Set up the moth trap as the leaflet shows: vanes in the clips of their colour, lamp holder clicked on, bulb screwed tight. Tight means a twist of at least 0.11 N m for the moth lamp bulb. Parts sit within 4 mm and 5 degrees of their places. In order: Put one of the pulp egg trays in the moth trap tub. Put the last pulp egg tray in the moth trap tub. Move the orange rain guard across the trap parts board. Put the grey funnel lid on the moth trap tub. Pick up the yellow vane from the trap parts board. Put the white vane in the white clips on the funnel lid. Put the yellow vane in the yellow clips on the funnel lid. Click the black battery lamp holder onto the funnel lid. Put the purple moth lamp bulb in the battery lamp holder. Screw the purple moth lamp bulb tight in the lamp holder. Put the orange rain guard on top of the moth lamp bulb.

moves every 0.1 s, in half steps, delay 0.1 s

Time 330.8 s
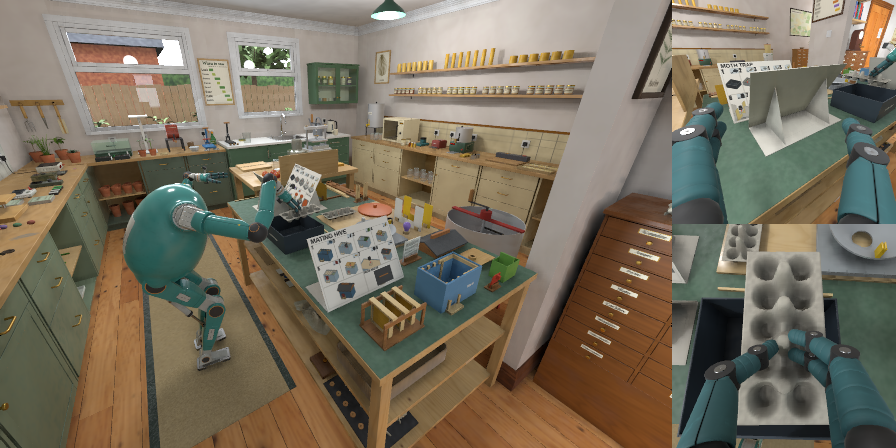C525 R444653605547582533561497421009t500486645i512512647m488512647e411645523 L302641732600507503503506400126t500575645i512426647m488426647e234698689

R477522456495500503500
R489514478
hold
R500500502500500502500
hold
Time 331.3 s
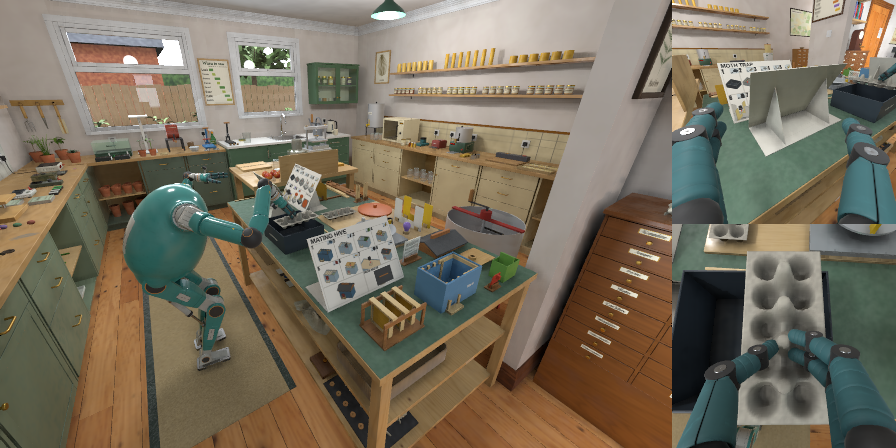C525 R440656599546583532561496421009t500486645i512512647m488512647e409646517 L302641732600507503503505400126t500575645i512426647m488426647e234698689

R500502500
R500518498
R503536496500500502500
R505552493
R507560491
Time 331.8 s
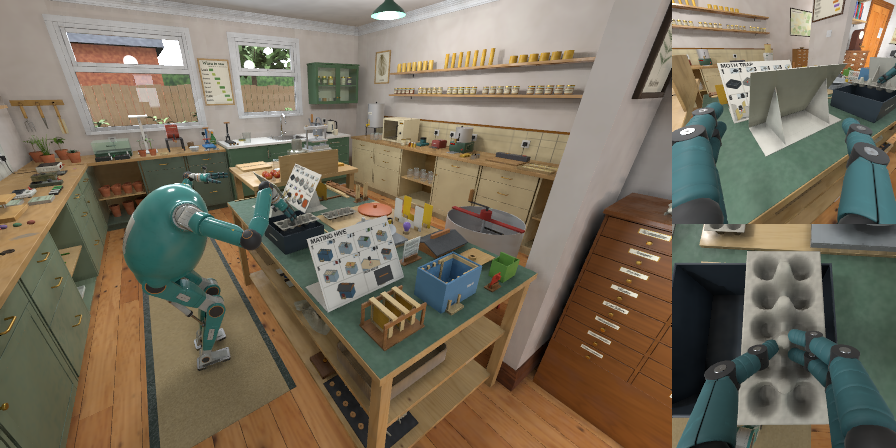C525 R441663599544584531562497421009t500486645i512512647m488512647e408649515 L302641732600507503503505400126t500575645i512426647m488426647e234698689

R508564489
R508562489
R508560489
R505556491
R505546493
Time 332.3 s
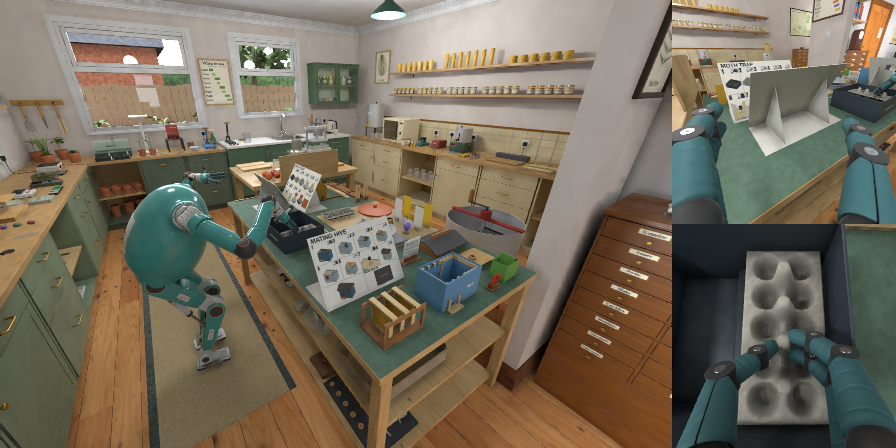C525 R443679596544584531562497421009t500486645i512512647m488512647e403657509 L302641732600507503503506400126t500575645i512426647m488426647e234698689

R503536494
R503528494
R503522496
R503518496500502500500
R502514498
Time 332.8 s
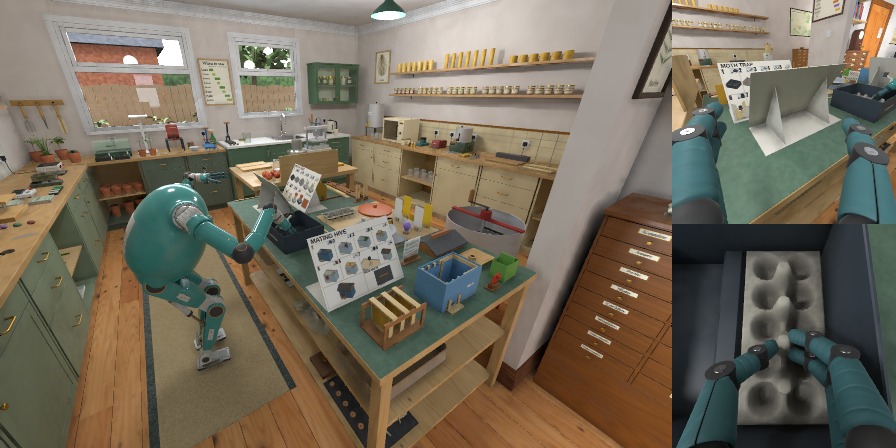C525 R444687595544584531561497421009t500486645i512512647m488512647e401660507 L302641732600507503503506400126t500575645i512426647m488426647e234698689

hold
hold
R500504498500500500500t500506498i500493497m500497499
Rt500502499i500498499m500499499
Rt500499500i500501500m500501500
Rt500498500i500502500m500502500
